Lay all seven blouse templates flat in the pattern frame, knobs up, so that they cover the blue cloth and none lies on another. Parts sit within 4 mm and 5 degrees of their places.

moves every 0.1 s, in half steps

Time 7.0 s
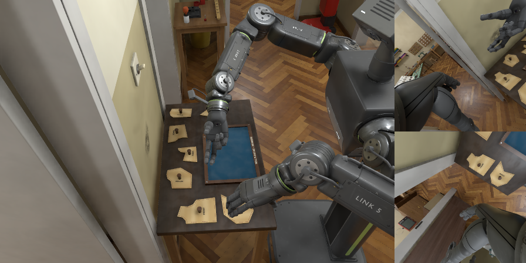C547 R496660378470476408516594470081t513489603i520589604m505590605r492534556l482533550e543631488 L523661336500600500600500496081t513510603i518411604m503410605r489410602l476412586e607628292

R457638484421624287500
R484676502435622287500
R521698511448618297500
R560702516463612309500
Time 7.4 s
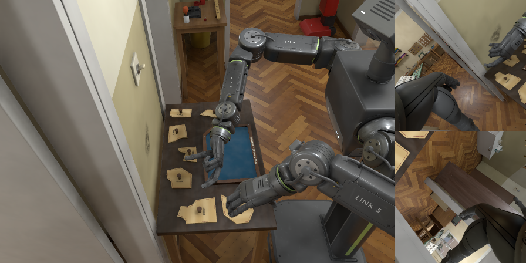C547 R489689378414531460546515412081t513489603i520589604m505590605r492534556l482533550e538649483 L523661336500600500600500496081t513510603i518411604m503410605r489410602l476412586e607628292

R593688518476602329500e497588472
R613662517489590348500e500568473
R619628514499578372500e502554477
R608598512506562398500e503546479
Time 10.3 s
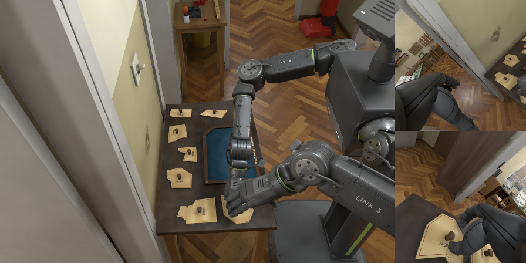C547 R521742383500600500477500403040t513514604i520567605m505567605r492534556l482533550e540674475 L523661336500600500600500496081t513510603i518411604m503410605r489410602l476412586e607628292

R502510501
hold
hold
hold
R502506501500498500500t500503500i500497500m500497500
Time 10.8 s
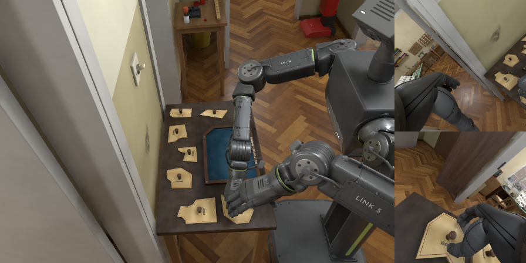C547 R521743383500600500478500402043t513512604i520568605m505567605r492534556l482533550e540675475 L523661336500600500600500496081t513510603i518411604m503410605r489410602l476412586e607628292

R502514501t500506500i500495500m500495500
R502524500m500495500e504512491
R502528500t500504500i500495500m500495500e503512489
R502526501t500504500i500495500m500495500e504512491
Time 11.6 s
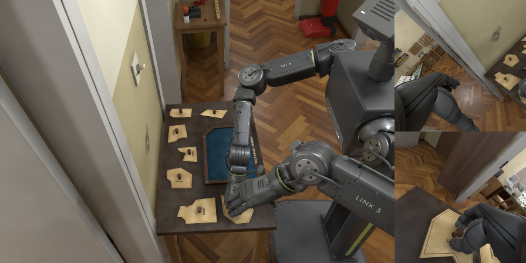C547 R521750383500600500479500402023t513521604i520557605m505555605r492534556l482533550e541677473 L523661336500600500600500496081t513510603i518411604m503410605r489410602l476412586e607628292

Rt500504500i500496500m500495500
Rt500504500i500496500m500495500
R502496501t500504500i500496500m500495500
R501486504t500504500i500495500m500495500
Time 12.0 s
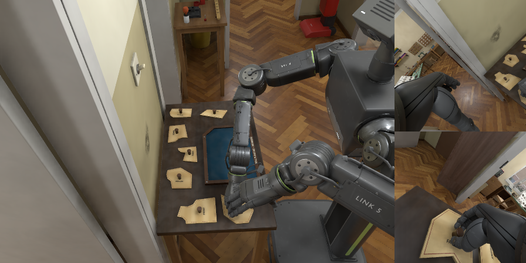C547 R521750383500600500479500402012t513525604i520552605m505549606r492534556l482533550e541677473 L523661336500600500600500496081t513510603i518411604m503410605r489410602l476412586e607628292

R501474512498504500500t500504500i500495500m500494500
R496464542498520500500t500499500i500495500m500500499
R491460579500540500500t500503499i500499499m500499499r500500499
R487470612500558500500l500500499
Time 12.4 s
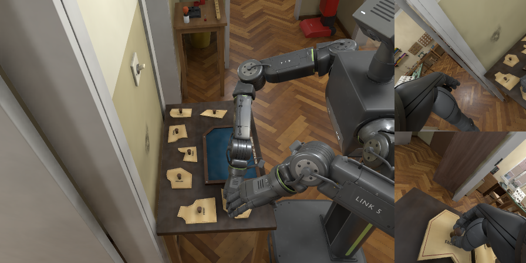C547 R520745389500600500469500405009t512525605i520548606m505547605r492534555l482533550e541675480 L523661336500600500600500496081t513510603i518411604m503410605r489410602l476412586e607628292

R483484632500568500500t501505499i500500499m500497499r500500498
R481496641500574500500l500500498
R480498643500576500500
R480500643500576500500e557520597
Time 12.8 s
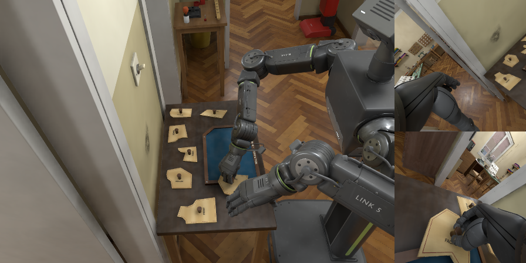C547 R517742412500600499433500426008t513527604i520550605m505546605r492534554l482533548e548679501 L523661337500600500600500496081t513510603i518411604m503410605r489410602l476412586e607628292

R480500645502576501500e557510589
R480500645502576501500e555502579
R480500645502576500500i499497500m500499500
R480500645500576500500
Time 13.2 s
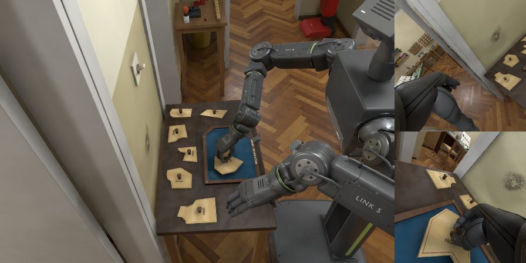C547 R513742437499600500407499463008t513527604i520550605m505545605r492534554l482533548e558680516 L523661336500600500600500496081t513510603i518411604m503410605r489410602l476412586e607628292

R482502645502576500500
R482502645502574500500
R483502638502572500500e541490541
R486508611502558500500e530492530
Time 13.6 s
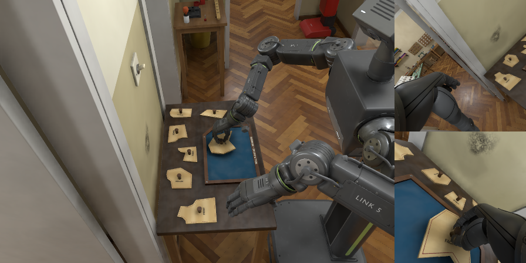C547 R509743461500600500400500507008t513527604i520550606m505545605r492534554l482533548e568680525 L523661337500600500600500496081t513510603i518411604m503410605r489410602l476412586e607628292

R490512577502540500500e516494517
R496510540502522500500
R498506519
hold
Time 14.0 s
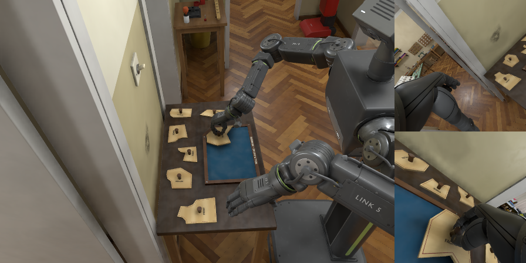C547 R508744471500600500403500525008t513527604i520550606m505545605r492534554l482533548e570679528 L523661337500600500600500496081t513510603i518411604m503410605r489410602l476412586e607628292

R502500501
hold
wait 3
R501500498t499503500
hold
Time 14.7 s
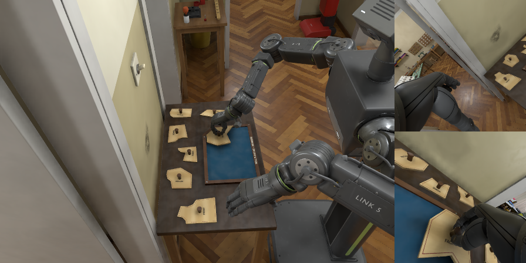C547 R508744471500600501403500526008t513527605i520549606m505545605r492534554l482533548e570679527 L523661337500600500600500496081t513510603i518411604m503410605r489410602l476412586e607628292

hold
R502498501
hold
hold
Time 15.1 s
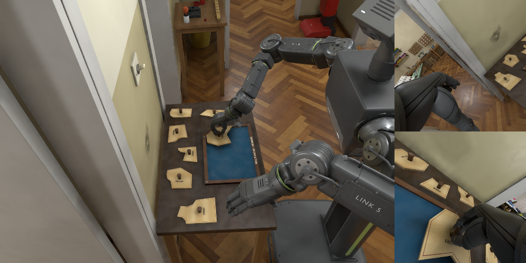C547 R508744471500600501403500526008t512527605i520549606m505545605r492534554l482533548e570679527 L523661337500600500600500496081t513510603i518411604m503410605r489410602l476412586e607628292

R504496501503506505500
R505496503506512509500
R505500503506510509500
R505506503503506505500
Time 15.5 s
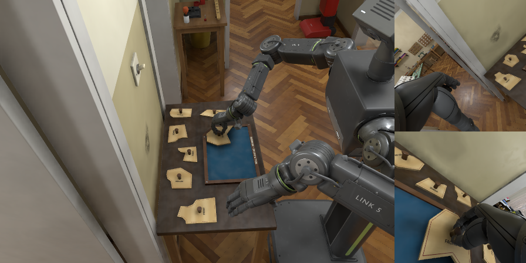C547 R508744471496600504405495530008t512527605i520549606m505545605r492534554l482533548e569680527 L523661336500600500600500496081t513510603i518411604m503410605r489410602l476412586e607628292

R502510501
R502512501
R499508502
R495506505
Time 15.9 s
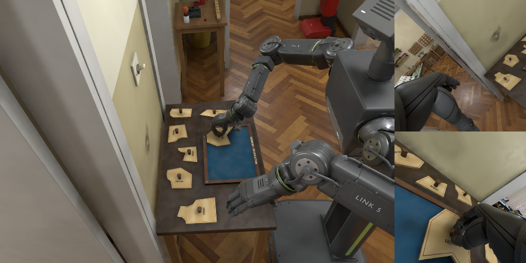C547 R508746472495600504405494531008t512527605i520549606m505545605r492534554l482533548e570681526 L523661337500600500600500496081t513510603i518411604m503410605r489410602l476412586e607628292

Rt501503499
R499502502
R500502502
hold
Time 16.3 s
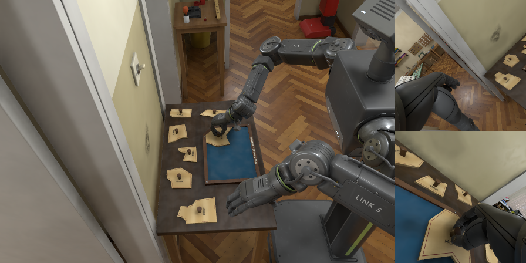C547 R507747472495600504405494531008t513527605i520549606m505545605r492534554l482533548e569682526 L523661337500600500600500496081t513510603i518411604m503410605r489410602l476412586e607628292

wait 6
R502502501t500502499i500499499m500501500
Rt499500500i500499500m500499500
R502502501t500499500i500501500m500501500
Rt500498500i500502500m500502500
R502498501t500497500i500503500m500503500
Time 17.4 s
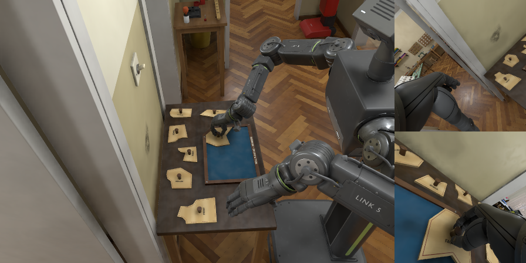C547 R507747472495600504405494531010t512525605i520550606m505546605r492534554l482533548e570682526 L523661337500600500600500496081t513510603i518411604m503410605r489410602l476412586e607628292

R502494501t500497500i500503500m500504500
R502482501t500493500i500508500m500511500r500500501l500500501
R502472500t500491500i500511500m500515500
R500468498500500498500t500494500r500500501l500500501
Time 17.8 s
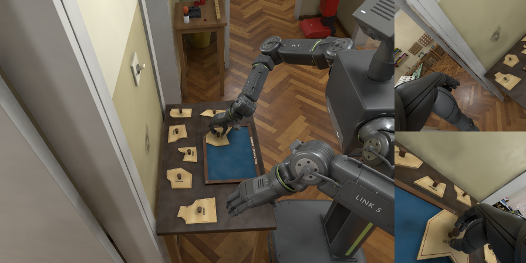C547 R508745472495600504405494531027t512518605i520559606m505557605r492533554l482533549e570681527 L523661337500600500600500496081t513510603i518411604m503410605r489410602l476412586e607628292

R494470491497496497500i500504500m500506500r500500501l501500501
R473480467497486495500
R452490438497472495500e456496463
R430496410497460495500e436498440
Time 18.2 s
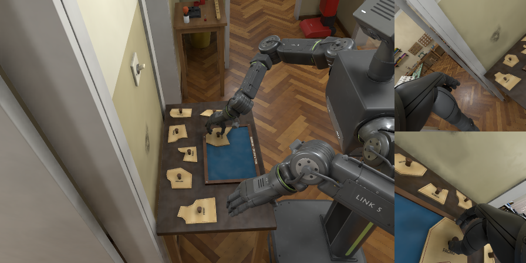C547 R504741467498600502403498524034t512516605i520563606m505563605r492533555l482533550e566680524 L523661337500600500600500496081t513510603i518411604m503410605r489410602l476412586e607628292

R416498393495454495500e428496427
R410498384495450497500
R409496380498448499500
R411496380499448502500
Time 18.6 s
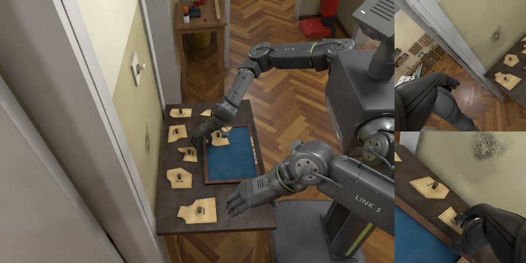C547 R489742448501600500400501495035t512516605i520563606m505563605r492533555l482533550e554679510 L523661336500600500600500496081t513510603i518411604m503410605r489410602l476412586e607628292

R409496380499448502500
R411500382499448502500
R413502388499450502500e452490365
R432508410499460502500
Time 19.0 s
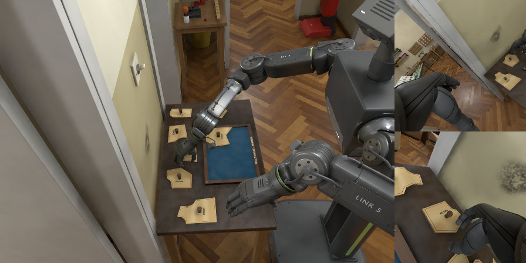C547 R473742427501600500406502465035t512516605i520563606m505563605r492533555l482533550e544679490 L523661336500600500600500496081t513510603i518411604m503410605r489410602l476412586e607628292

R452510438499472504500
R476510469
hold
hold
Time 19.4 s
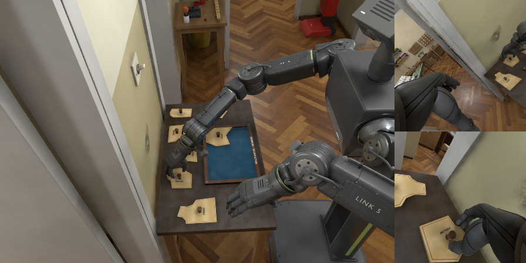C547 R466744419500600500411500454035t512516605i520563606m505563605r492533555l482533550e542679478 L523661336500600500600500496081t513510603i518411604m503410605r489410602l476412586e607628292

hold
hold
R502510500t500505500i500495500m500497500
R504522499t500508500i500493500m500495500
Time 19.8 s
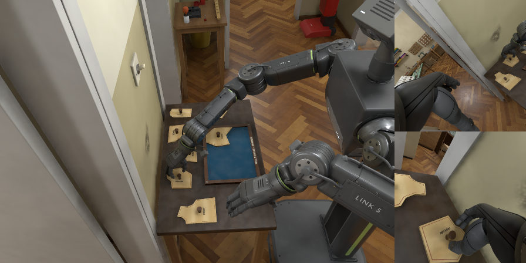C547 R466744419500600500411500454033t512517605i520561606m505562605r492533555l482533550e542679477 L523661336500600500600500496081t513510603i518411604m503410605r489410602l476412586e607628292

R504532501i500493500m500495500
R504530501t500506500i500493500m500495500
R502520501t500505500i500493500m500495500
Rt500505500i500493500m500495500
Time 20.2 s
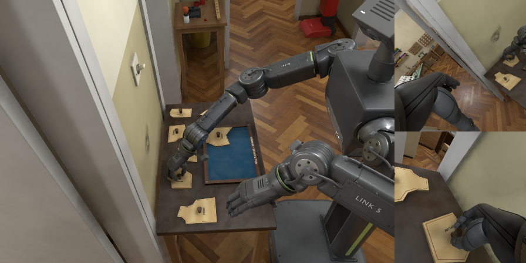C547 R466749419500600500411500454016t512525605i520552606m505555605r492533555l482533550e543682475 L523661336500600500600500496081t513510603i518411604m503410605r489410602l476412586e607628292

R502502501t500506500i500493500m500495500
Rt500506499i500493499m500495500
Rt500501499i499498499m500495500
R503496503t501504499i499496499m500499500
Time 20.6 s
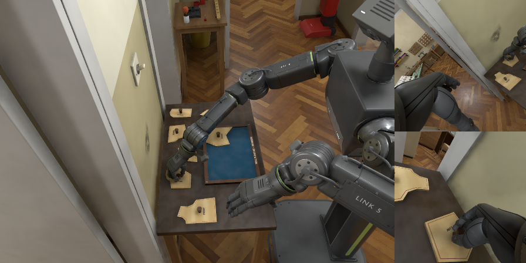C547 R466750419500600500411500454008t512528605i521547606m505550606r492533555l482533550e543682475 L523661336500600500600500496081t513510603i518411604m503410605r489410602l476412586e607628292

R505484505500498500500t501505499m500500499r500500499
R511468510500494500500l500500499
R531446527500476500500m500499499r500501498
R560434551500458500500
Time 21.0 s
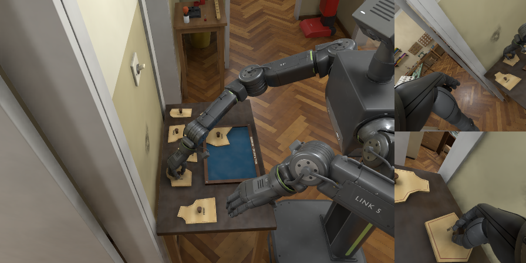C547 R468745420500600500413500450007t512529605i521546606m505551605r492534554l482533549e542680480 L523661336500600500600500496081t513510603i518411604m503410605r489410602l476412586e607628292

R587436575500438498500
R605450590498426499500e541472642
R610468596498420499500
R614486595500418498500
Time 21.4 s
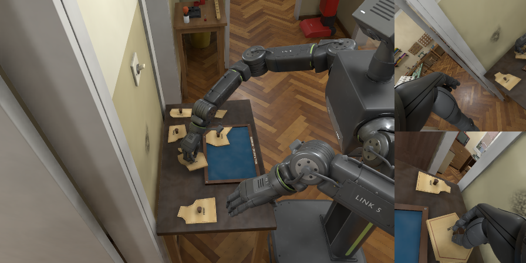C547 R484736434499600500440500420007t512529605i521546606m505551605r492534553l482533549e549675504 L523661337500600500600500496081t513510603i518411604m503410605r489410602l476412586e607628292

R614494593500418498500
R614498593500418498500
R612498596500418498500
R612498596500416498500
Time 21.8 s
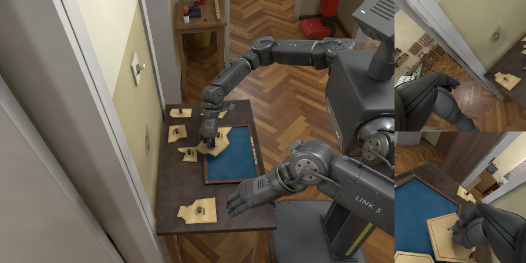C547 R503736450499600500484500401007t512529605i521546606m505551605r492534553l482533549e560676520 L523661336500600500600500496081t513510603i518411604m503410605r489410602l476412586e607628292

R612500596499416496500
R612504594499418496500e551492547
R602518588500424498500e545492538
R591536576501434498500e533496527
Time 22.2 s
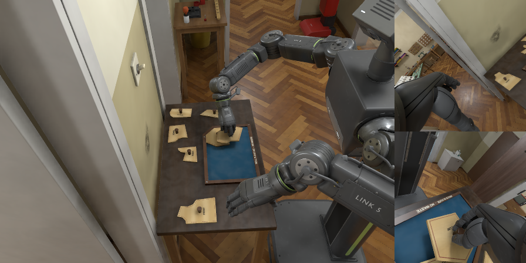C547 R521737466499600500532500405007t512529605i521546606m505551605r492534553l482533549e570675529 L523661337500600500600500496081t513510603i518411604m503410605r489410602l476412586e607628292

R562544553501454498500
R534542529
R513528509500490498500
hold
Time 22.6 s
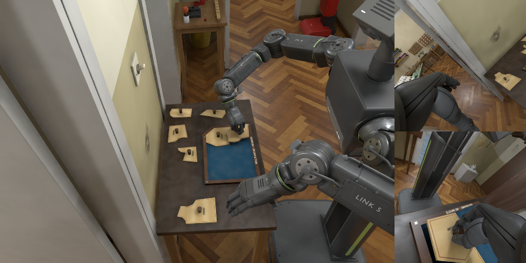C547 R529744473500600500550500413007t512529605i521546606m505551605r492534553l482533549e573676531 L523661337500600500600500496081t513510603i518411604m503410605r489410602l476412586e607628292

hold
hold
hold
hold
R501500504499494502500
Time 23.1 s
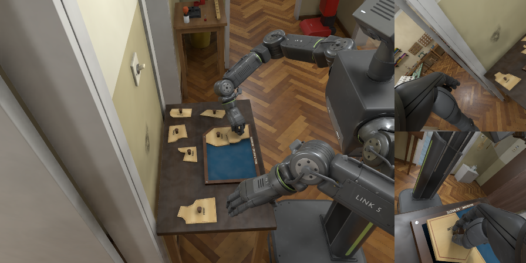C547 R529744473500600500551500414007t512529605i521546606m505551605r492534553l482533549e573676531 L523661337500600500600500496081t513510603i518411604m503410605r489410602l476412586e607628292

R503504505497488503500
R503506505497488503500
R503506503
R502508501
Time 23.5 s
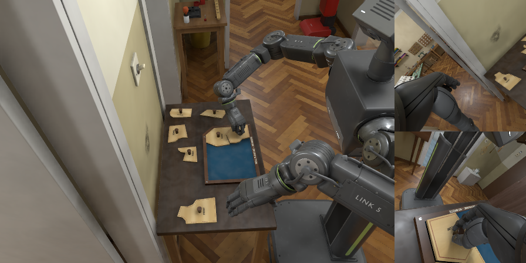C547 R530745474499600498556499417007t512529605i521546606m505551605r492534553l482533549e572677530 L523661337500600500600500496081t513510603i518411604m503410605r489410602l476412586e607628292

R502512501
R502512501
R501508504
R501504504
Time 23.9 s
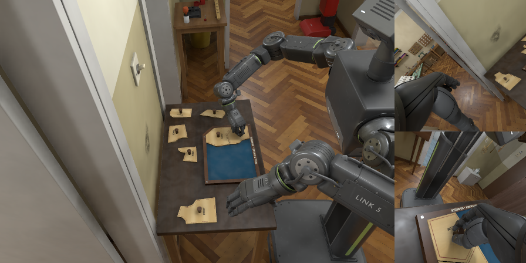C547 R530747474499600498556499417007t512529605i521546606m505552605r492534553l482533549e572678530 L523661337500600500600500496081t513510603i518411604m503410605r489410602l476412586e607628292

R501502504
R502502501
hold
hold
hold
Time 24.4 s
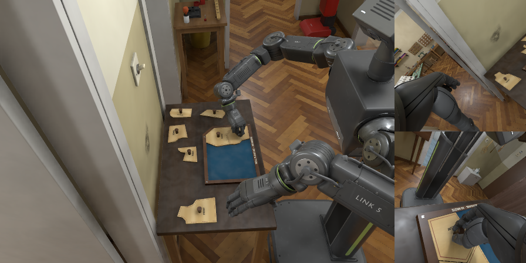C547 R530748474499600498556499417007t512529605i521546606m505552606r492534553l482533549e572678530 L523661337500600500600500496081t513510603i518411604m503410605r489410602l476412586e607628292

Rt500502500i500499500m500499500
R502502500t499500500i500501500m500499500
Rt500499500m500501500
Rt500498500i500502500m500502500
R500498502t500498500i500503500m500503500
R500494502t500497500i500504500m500503500
R500484502t501491499i500513499m500508499r500500501l500500501
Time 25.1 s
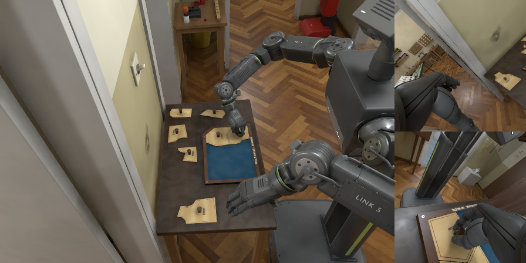C547 R530748474499600498556499417012t512527605i520549606m505555606r492534553l482533549e572678530 L523661337500600500600500496081t513510603i518411604m503410605r489410602l476412586e607628292

R502472500t501488499i499515499m500511499
R502464501502502500500t501491500m500508500r500500501
R498464507502506500500i500505500m500502500r500500501e500476508
R482474529501522498500m500498500e503470512
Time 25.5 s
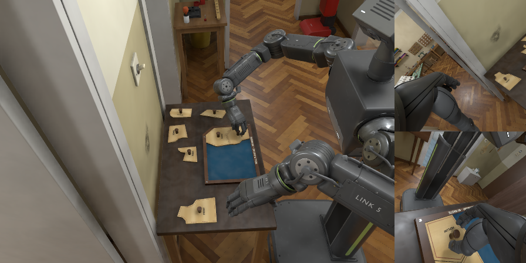C547 R529743474499600499555500416035t513516605i520563605m505565605r492534554l482533549e573676531 L523661337500600500600500496081t513510603i518411604m503410605r489410602l476412586e607628292

R464486554501540498500
R445496579501560498500
R437498594502572500500
R432500601500578500500
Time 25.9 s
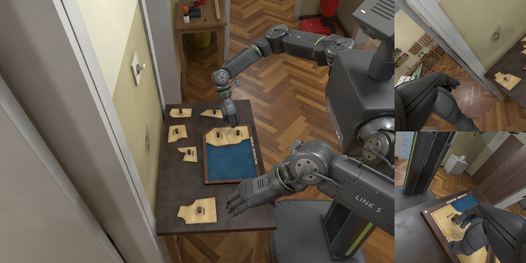C547 R521741486501600500527500404035t513516605i520563605m505563605r492534555l482533550e576672534 L523661337500600500600500496081t513510603i518411604m503410605r489410602l476412586e607628292

R433500603500580502500
R433502603500578502500
R436504598502574501500
R449510578500560500500
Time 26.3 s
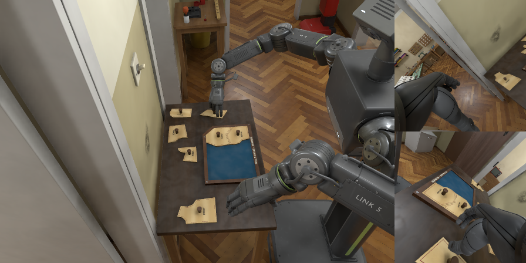C547 R509741503500600500481500402035t513516605i520563605m505563605r492534555l482533550e579672536 L523661337500600500600500496081t513510603i518411604m503410605r489410602l476412586e607628292

R466514554500542502500
R482512529500524502500
R493506512502510501500
hold
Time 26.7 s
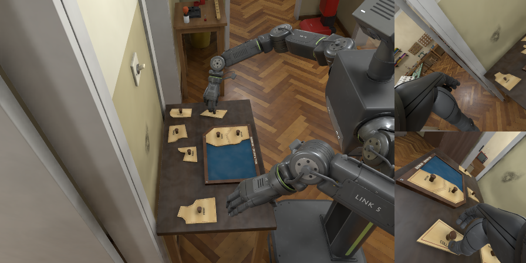C547 R504743511500600499462500408035t513516605i520563605m505563605r492534555l482533550e579673536 L523661337500600500600500496081t513510603i518411604m503410605r489410602l476412586e607628292

hold
hold
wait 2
R503498497
hold
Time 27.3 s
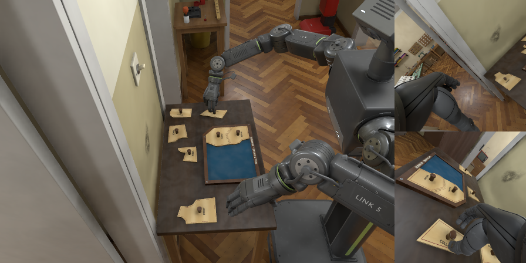C547 R504743511500600500462500407035t513516605i520563605m505563605r492534555l482533550e579673536 L523661337500600500600500496081t513510603i518411604m503410605r489410602l476412586e607628292

hold
hold
R502512500t500504500i500497500m500498500
R502524500t500506500i500495500m500495500
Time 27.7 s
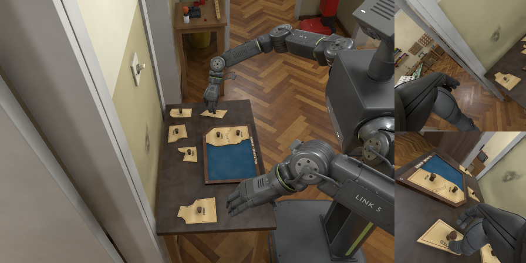C547 R505744510500600500462500407031t513518605i520561605m505561605r492534555l482533550e579673536 L523661337500600500600500496081t513510603i518411604m503410605r489410602l476412586e607628292

R502532500t500506500i500495500
R500528500t500505500i500495500m500495500
R501520498t500505500i500495500m500495500
Rt500505500i500495500m500495500
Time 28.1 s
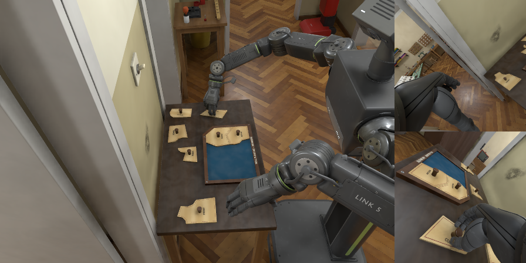C547 R504749510500600500462500407018t513524605i520555605m505555605r492534555l482533550e578676534 L523661337500600500600500496081t513510603i518411604m503410605r489410602l476412586e607628292

Rt500505500i500495500m500495500
Rt500505500i500495500m500495500
Rt500505500i500495500m500495500
R500496500i500494500m500495500
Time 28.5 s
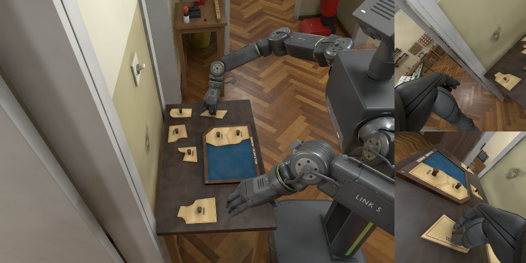C547 R504749510500600500462500407009t513528605i521550606m505550606r492534555l482533550e578676534 L523661337500600500600500496081t513510603i518411604m503410605r489410602l476412586e607628292

R501484498500502500500t500503499i499498500m500499500
R502468491500506500500t500504498i499499499m500499499
R501448461500524500500r500500499l500500499
R498436424500542500500e522454523
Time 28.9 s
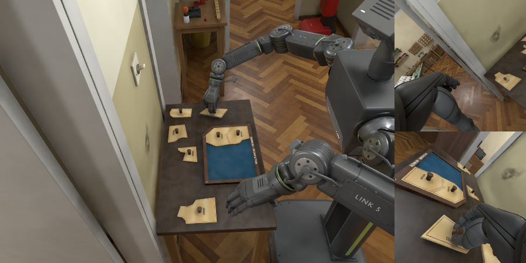C547 R504744507501600501455501411008t513529605i520550606m506550606r492534554l482533549e580674536 L523661337500600500600500496081t513510603i518411604m503410605r489410602l476412586e607628292

R496440392500560500500e515454519
R496452375500570500500
R498470367498574500500
R497484365496574501500e468518479
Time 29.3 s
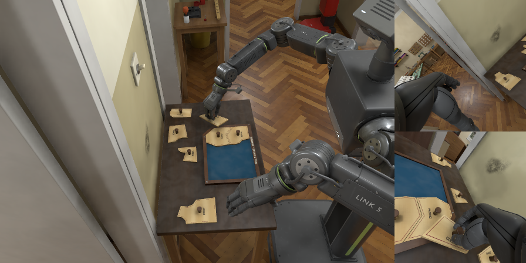C547 R503736486501600502423502436008t513529604i520550606m506550606r492534554l482533549e580667538 L523661337500600500600500496081t513510603i518411604m503410605r489410602l476412586e607628292

R495494361497576503500e452544463
R492498360499580502500
R490508358499584504500
R492526358499584504500e407574391
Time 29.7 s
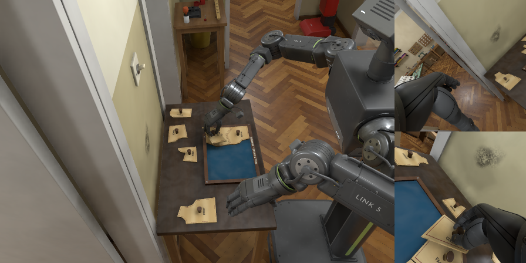C547 R502737461501600500403501477008t513529604i520550606m506550606r492534554l482533549e570676529 L523661337500600500600500496081t513510603i518411604m503410605r489410602l476412586e607628292

R495538378499572504500e419568388
R496542410500554502500e441554403
R500532449500532502500e468536436
R501518477500516500500
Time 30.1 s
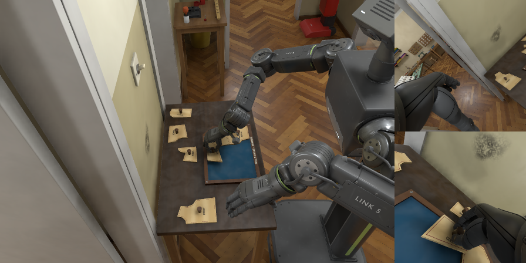C547 R501744446500600500400500508008t513529604i520550606m506550606r492534554l482533549e559686512 L522661336500600500600500496081t513510603i518411604m503410605r489410602l476412586e607628292

hold
hold
hold
hold
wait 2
